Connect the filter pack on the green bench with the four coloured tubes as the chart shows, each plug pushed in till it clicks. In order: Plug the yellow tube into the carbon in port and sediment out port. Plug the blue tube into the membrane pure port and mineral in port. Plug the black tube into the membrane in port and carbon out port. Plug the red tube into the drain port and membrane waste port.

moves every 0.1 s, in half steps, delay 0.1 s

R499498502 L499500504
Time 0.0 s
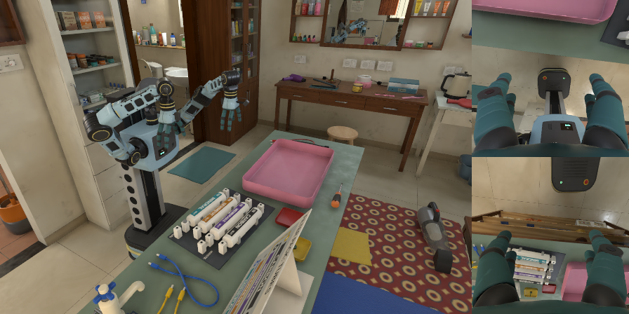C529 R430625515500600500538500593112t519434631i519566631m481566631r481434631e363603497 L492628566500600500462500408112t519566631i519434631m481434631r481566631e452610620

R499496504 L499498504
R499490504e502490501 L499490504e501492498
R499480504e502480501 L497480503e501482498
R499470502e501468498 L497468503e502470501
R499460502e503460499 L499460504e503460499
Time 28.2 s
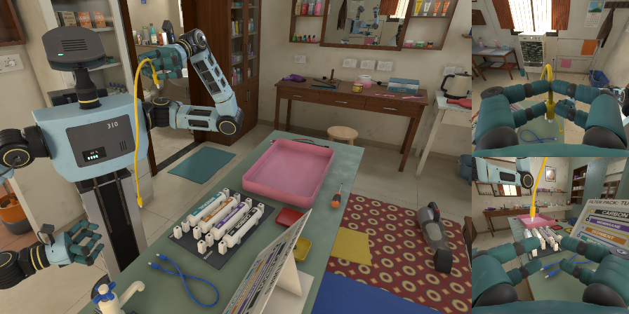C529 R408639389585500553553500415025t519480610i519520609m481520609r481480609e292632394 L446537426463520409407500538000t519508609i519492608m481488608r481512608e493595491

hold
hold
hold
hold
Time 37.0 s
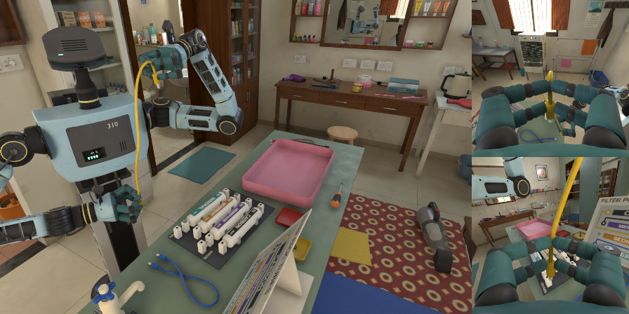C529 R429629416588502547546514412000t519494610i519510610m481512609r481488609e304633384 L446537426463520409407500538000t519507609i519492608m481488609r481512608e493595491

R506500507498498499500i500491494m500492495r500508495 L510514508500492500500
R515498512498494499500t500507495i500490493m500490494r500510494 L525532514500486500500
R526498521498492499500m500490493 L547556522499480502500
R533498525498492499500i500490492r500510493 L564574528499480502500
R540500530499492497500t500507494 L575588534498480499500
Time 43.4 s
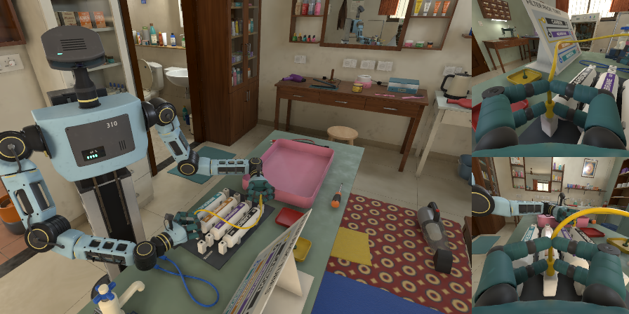C529 R464668439562500578578493438000t519495609i519509609m481511609r481489609e356652404 L523670465506510401400502495000t519506608i519492609m481488609r481511608e445656516

hold
hold
R498504499 L498504499
R498498499 L498496499
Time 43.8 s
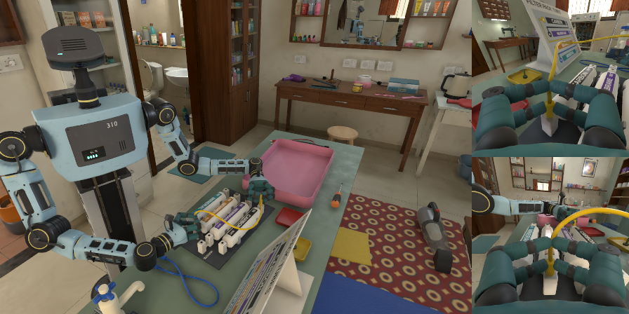C529 R464668439562500578578493438000t519495609i519509609m481511609r481489609e356652404 L523670465506511401400502495000t519506608i519492609m481488609r481511608e445656517

R498496499 L497496501
L497496501
Rt500505494i500490491m500489491r500510491 Lt500496495i500509491m500511490r500490492
R496500500t500494498i500501497m500500497r500500497 L497498501t500506499i500497498m500501497r500501498
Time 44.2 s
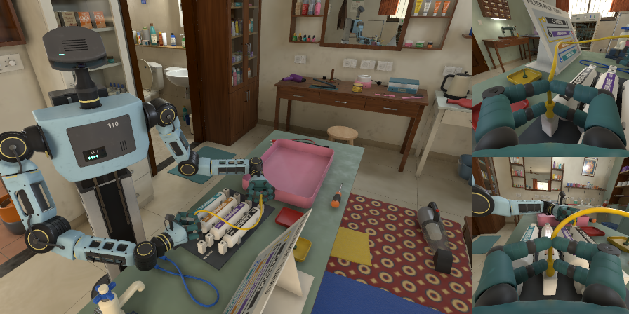C529 R464668439563500578578494438000t519494609i519509609m481511609r481489609e355652403 L524670465506511401400501495000t519506608i519492609m481488609r481511608e444656517

Rt500488500i500510500m500508500r500492500 Lt500512501i500489500m500493500r500508501
Rt500486501i500512501m500509500r500491500 L496500500t500514502i500487501m500492500r500509501
Ri500511501m500509501r500492501 Li500487502m500492500r500508501
Ri500505501m500504501r500496501 Lt500504500i500495501m500496500r500504501
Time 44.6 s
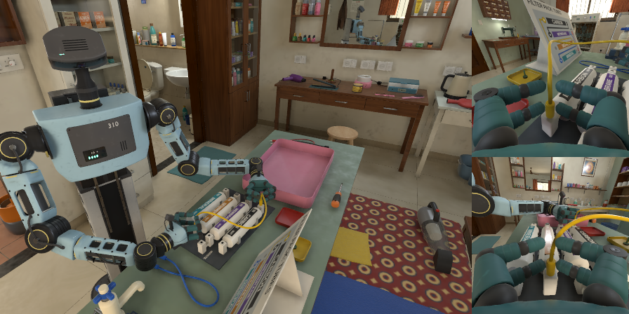C529 R464668439562500578578494438020t519482609i519518609m481518609r481482609e355652404 L523670465506510401400501494020t519518609i519482608m481482609r481518609e444656517

Rt500499500i500501500m500501500r500499500 Lm500499500r500501500
Li500501500
Rt500501500
hold
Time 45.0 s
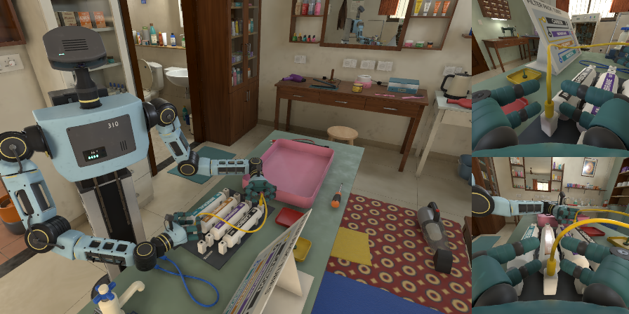C529 R464668439563500578578494438025t519479609i519521609m481521609r481480609e355652404 L523670465506511401400500494025t519520609i519479609m481479609r481520609e444656517

hold
hold
hold
hold
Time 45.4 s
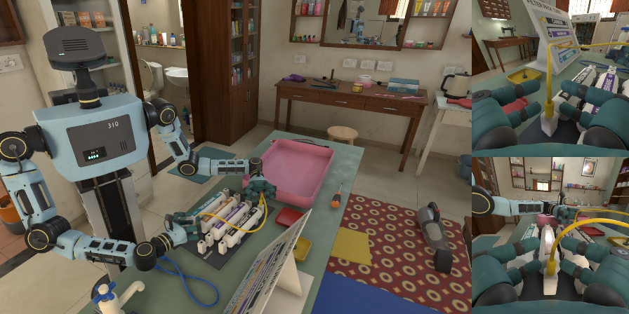C529 R464668439562500578578494438024t519480609i519520609m481521609r481480609e355652404 L523670465506511401400501494025t519520609i519480609m481480609r481520609e444656517

R487488484 L497486520
R473474469501500503500 L494474538
R461450456503500503500 L490456554
R458430452502502505500e451486448 L485442556
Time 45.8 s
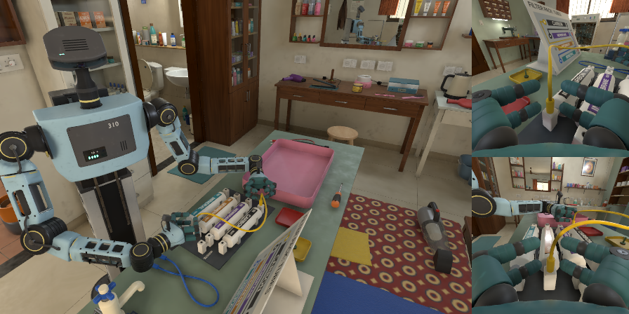C529 R460663433563501578578496437024t519480609i519520609m481521609r481480609e351652400 L523665472506511401400500494025t519520609i519480609m481480609r481520609e443656519

R464416465491510514500e447474431 L480432542
R472412479478518524500 L475430523502502501500
R474422490469524531500 L471436508
R475436493465530536500 L468446505502502501500
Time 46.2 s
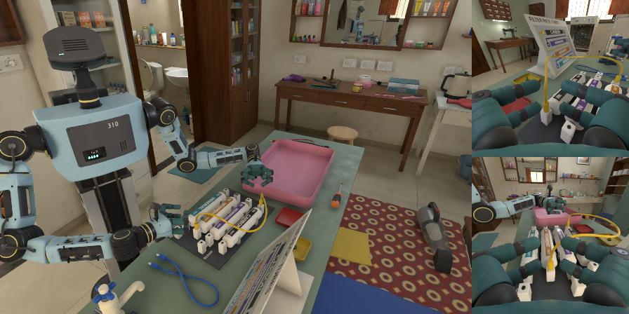C529 R456651429568517571572498431024t519480609i519520609m481521609r481480609e342645386 L520654476505512401400500495025t519520609i519480609m481480609r481520609e441655523

R473450492466532539500 L465454502e481504499
R474460490468534539500 L465458502502502501500
R474472488470536540500 L464462504
R478482485471538543500 L464466504
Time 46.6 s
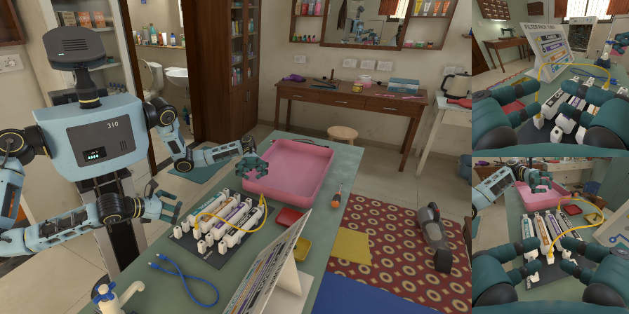C529 R451644428572547550558498418024t519480609i519520609m481521609r481480609e341632374 L514647477505514401400500495025t519520609i519480609m481480609r481520609e437656524

R477490483475542544500 L464468504500504500500
R477496481479542545500 L464470504
R475504480481544546500 L463472503500504500500
R474508479483544547500 L463474503500504500500
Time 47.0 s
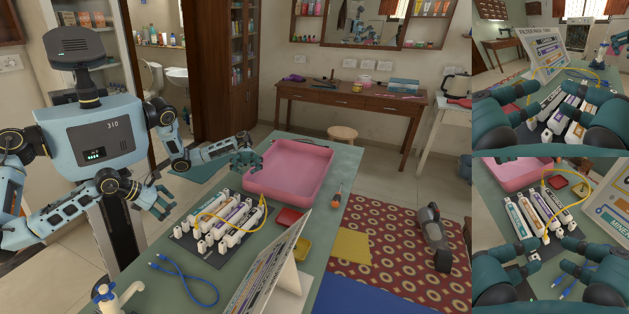C529 R447644423564574522533499406024t519480609i519520609m481521609r481480609e349628372 L507641478503514401400500497025t519520609i519480609m481480609r481520609e433656525

R471514481486546548500 L463476503
R471520481489546547500 L464476504500504500500
R471528481493546547500 L464478504500504500500
R469536480498548546500 L464478504500506500500
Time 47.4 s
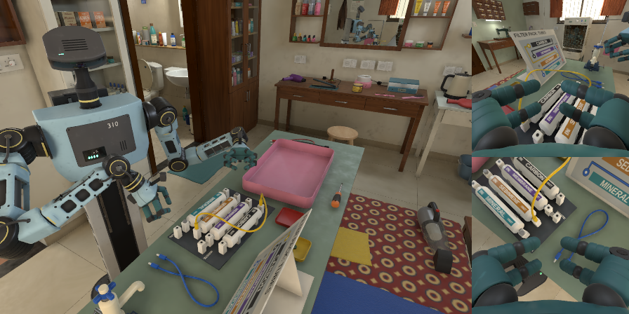C529 R442647420548588504509500400024t519480609i519520609m481521609r481480609e359626374 L502638478502515401400500498025t519520609i519480609m481480609r481520609e429656526

R469542480500550545500 L466480504500506500500
R468550482503550544500 L466480504500508500500
R468560482505550543500 L469482503500508500500
R470568482509550540500 L470484501500508500500e491494518
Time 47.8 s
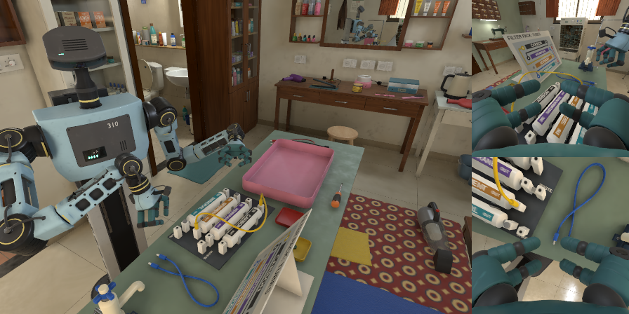C529 R437656416523597495479500402024t519480609i519520609m481521609r481480609e364627378 L496634479498515401400500502025t519520609i519480609m481480609r481520609e427656527

R473574486511546534500 L474486501500508500500e493492525
R477574487510542529500 L478488502500510500500e496490528
R480568490509534522500 L484490503498508499500e501492520
R487556495507524515500 L489492502498506499500
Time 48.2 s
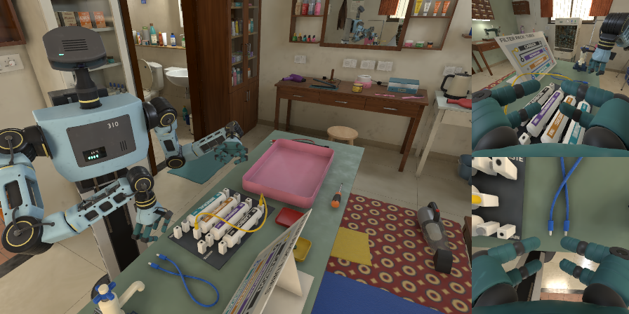C529 R432670414502600499452500412024t519480609i519520609m481521609r481480609e364632381 L492632479493515401400500507025t519520609i519480609m481480609r481520609e426654531

R493534497504514508500
L496496500500502500500
R496504499
hold
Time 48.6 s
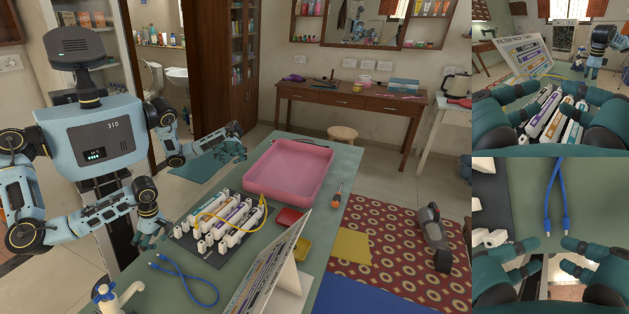C529 R432674413499600500448500414024t519480609i519520609m481521609r481480609e364634382 L492632480492515401400500508025t519520609i519480609m481480609r481520609e426654532

hold
R508512496501496498500
R522528493501494498500
R536550490500490500500
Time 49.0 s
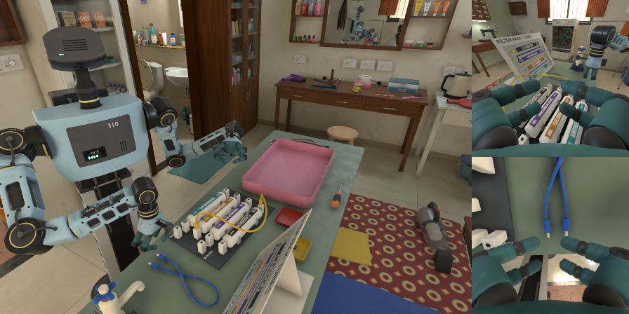C529 R433676413500600500450500413024t519480609i519520609m481521609r481480609e364634383 L492632480492515401400500508025t519520609i519480609m481480609r481520609e426654532

R542564486498490499500e524498515
R537568486499490497500
R526560488499492497500
R513548494
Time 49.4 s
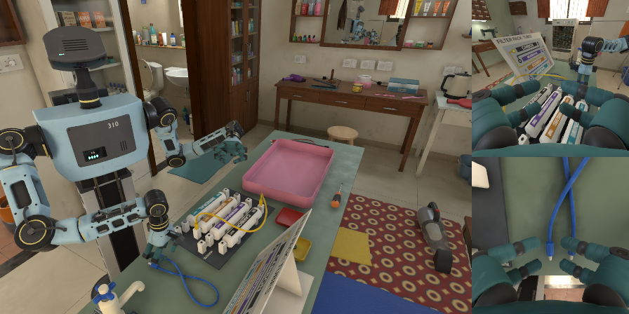C529 R440687411499600500455499411024t519480609i519520609m481521609r481480609e368634386 L492632480492515401400500508025t519520609i519480609m481480609r481520609e426654532

R503536497
R500526500
R497518501501500498500
hold
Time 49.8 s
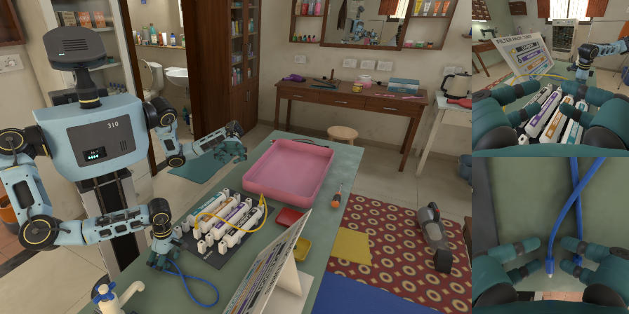C529 R441693410500600500456500410024t519480609i519520609m481520609r481480609e368635387 L492632480492515401400500508025t519520609i519480609m481480609r481520609e426654532

hold
Rm500500501
hold
hold
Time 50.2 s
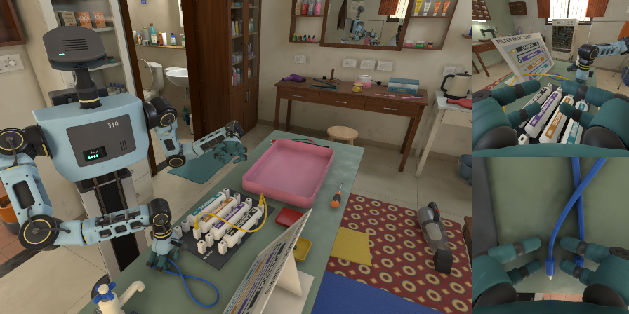C529 R441693410500600500456500410024t519480609i519520609m481520608r481480609e368635387 L492632480492515401400500508025t519520609i519480609m481480609r481520609e426654532

Rt500499501m500500502r500500501
hold
R498504499
R498506499t500500501i500499501m500500502r500501501
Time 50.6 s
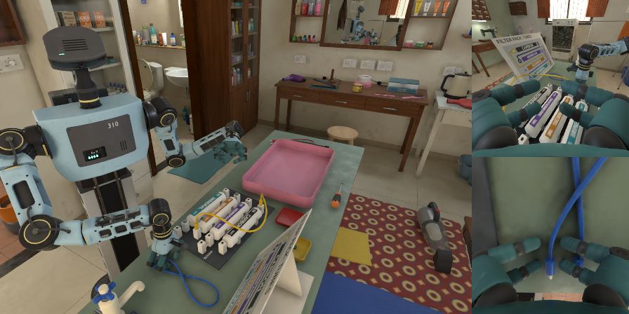C529 R441693410500600500456500410024t519480609i519520609m481519609r481480609e368635387 L492632480492515401400500508025t519520609i519480609m481480609r481520609e426654532

Rt500505500i500495500m500496501r500505500
Rm500495500
Rt500505500i500495500m500495500r500505500
R496506499t500505500i500495500m500495500r500505500
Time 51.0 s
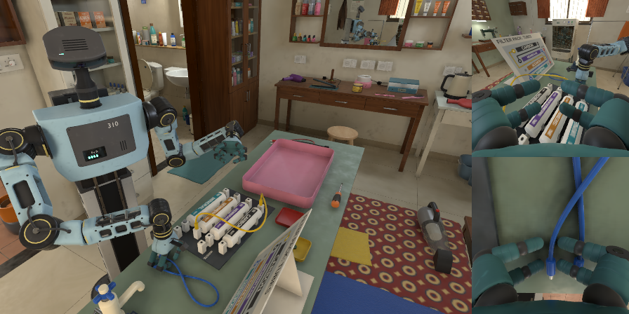C529 R441693410500600500456500410014t519485609i519516609m481515609r481485608e368635387 L492632480492515401400500508025t519520609i519480609m481480609r481520609e426654532

Rt500504501i500496501m500496501r500504501
Rt500504501i500496501m500501501r500499501
Rt500504501i500496501
Rt500505500i500495500
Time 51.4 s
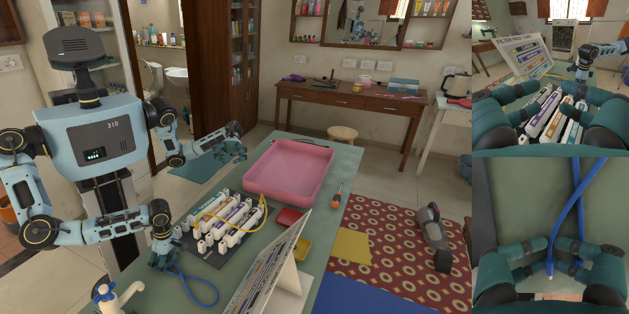C529 R441693410500600500456500410005t519491609i519511609m481513609r481486609e368635387 L492632480492515401400500508025t519520609i519480609m481480609r481520609e426654532

Rt500505500i500495500
Rt500501499i500498499m500498499r500502499
Rt500503498i500495497m500495498r500505498
Rt500504496i500493495m500493496r500507496
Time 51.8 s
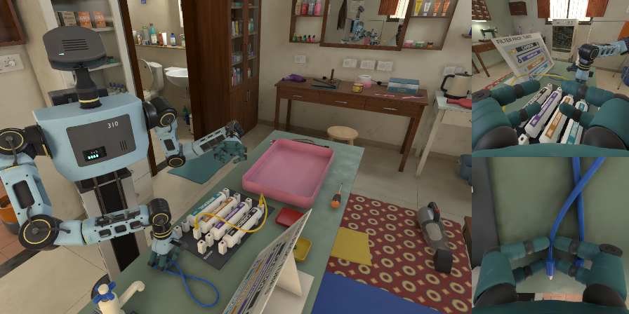C529 R441693410500600500456500410004t519491609i519511609m481513609r481486609e368636387 L492632480492515401400500508025t519520609i519480609m481480609r481520609e426654532

Rm500493496r500507496
hold
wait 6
R499482502t500505497i500492496m500493496r500507496 L497500497
R501456503499500497500t500506497i500491495m500491495r500508495
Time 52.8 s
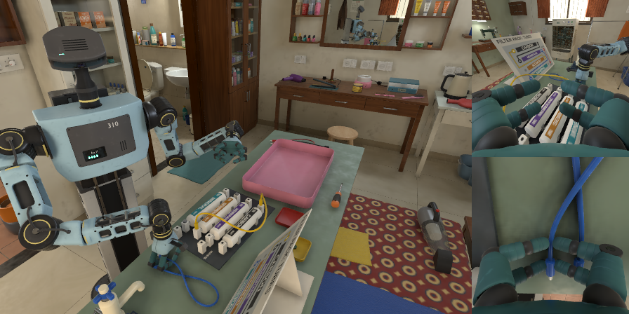C529 R441693410500600500456500410003t519491608i519510608m481512608r481487608e368636387 L492632480492515401400500508025t519520609i519480609m481480609r481520609e426654532

R507420505495498490500t500507496i500490494 L496502494
R509398505491496479500r500508495e501474475 L494502493498502499500
R514378509486494469500m500491494e497468469 L493504489498504499500
R515368510481492459500e495466468 L494504487496504500500
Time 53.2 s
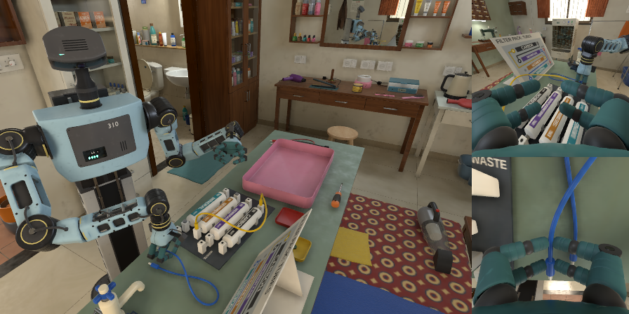C529 R443676411511599495458500409002t519492609i519510609m481512608r481488608e368632383 L492633478491514401400500509025t519520609i519480609m481480609r481520609e426654531

R517360511481490454500e498466471 L496506488496504500500
R517356513480490452500e503464474 L496506488496504500500
R518356515483488455500e510462478 L494506487496504499500
R518356515484488456500e513458481 L495506485496504499500
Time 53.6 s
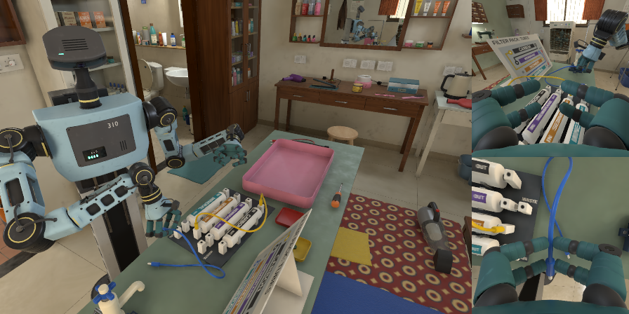C529 R447654413535593486462500407002t519492609i519510609m481512608r481488608e368626378 L491634476488512401401500512025t519520609i519480609m481480609r481520609e426655530

R519356513486488458500e518456485 L495506485496504500500
R517358513488486459500e519454488 L495506485497506501500
R517360513487486461500e521454489 L494506487497506501500
R516360514488484463500e522452491 L494506487496504500500
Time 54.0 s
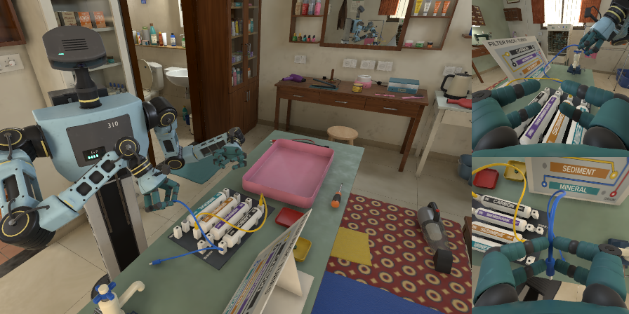C529 R451629415558579482470500405002t519492609i519510609m481512608r481488608e371618376 L491635473485509402401500515025t519520609i519480609m481480609r481520609e427655528

R516360514492484465500e522450493 L494506487496504500500
R516358514494482466500 L495506485496504500500
R516358514493480467500 L495506485496506500500
R516358514495480468500 L495508485
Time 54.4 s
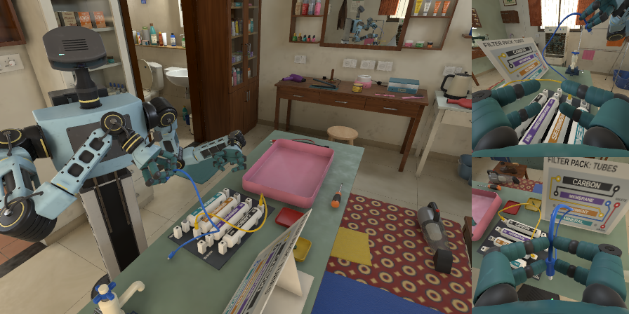C529 R455604418575565485480500402002t519492609i519510609m481512608r481488608e375609375 L490636471483507402402500517025t519520609i519480609m481480609r481520609e427656527

R516356514497478469500e519448501 L494506487496504500500
R513354516497476469500e515446499 L494506487496504500500
R511356515498474471500 L494506487496506500500
R512358513499474474500 L494506487
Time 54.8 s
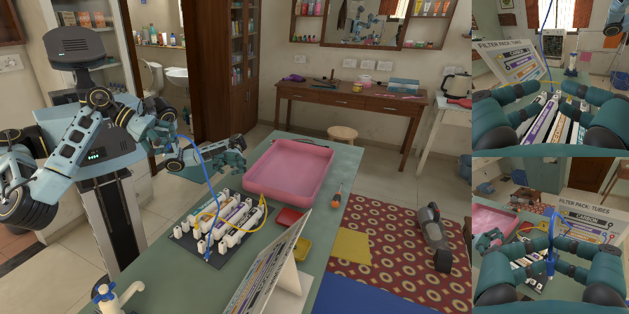C529 R458579420586550494493500400002t519492609i519510609m481512608r481488608e378599375 L490638468480504402402500520025t519520609i519480609m481480609r481520609e427657525

R512358513501472475500 L494506487496506500500
R512358513501470475500 L495504490
R508368512502470477500 L495504492496506500500
R505384508503472480500r500509495 L496502494
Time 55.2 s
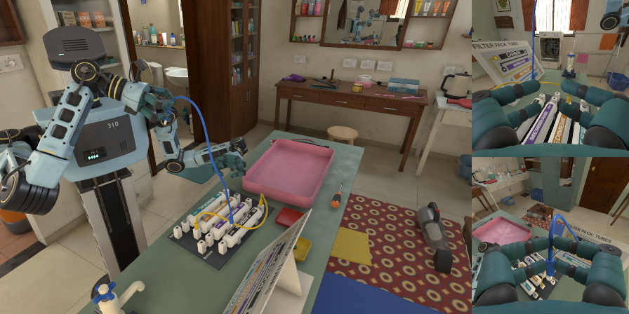C529 R461554423592538510510500401002t519492609i519510609m481512608r481488608e382590378 L489639466477501403403500523025t519520609i519480609m481480609r481520609e428657524

R502408505504476484500 L496502494
R499432504502482488500 L497500497498502499500
R497458501501488492500
hold
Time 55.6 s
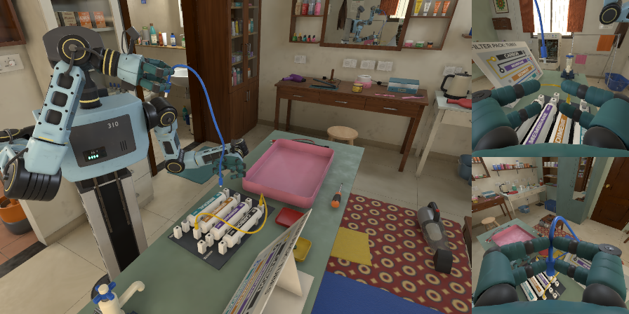C529 R462539424592531523524500403002t519492609i519510609m481512608r481488608e384585380 L489639465475500403403500525025t519520609i519480609m481480609r481520609e428657524

hold
hold
hold
hold
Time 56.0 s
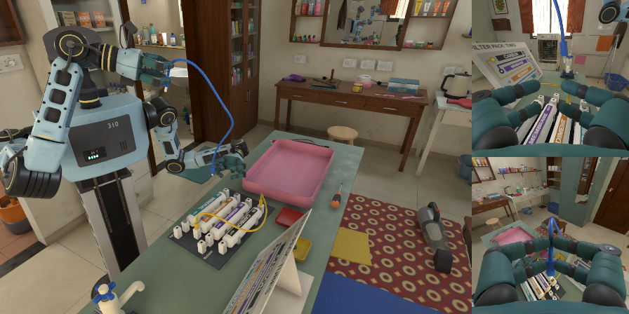C529 R462537424592530524526499403002t519492609i519510609m481512608r481488608e384585380 L489639465475500403403500525025t519520609i519480609m481480609r481520609e428657524

hold
R496500500
hold
hold
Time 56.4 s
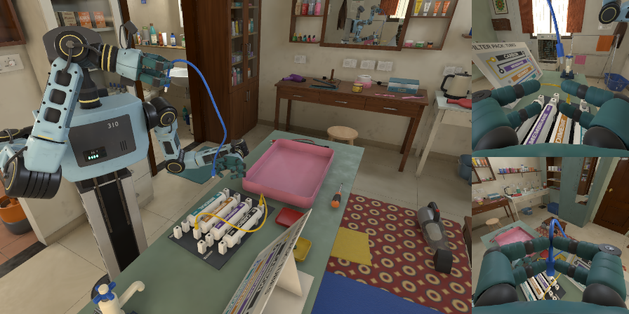C529 R462538424592529524526499403002t519492609i519510609m481512608r481488608e384585380 L489639465475500403403500525025t519520609i519480609m481480609r481520609e428657524

hold
hold
hold
hold
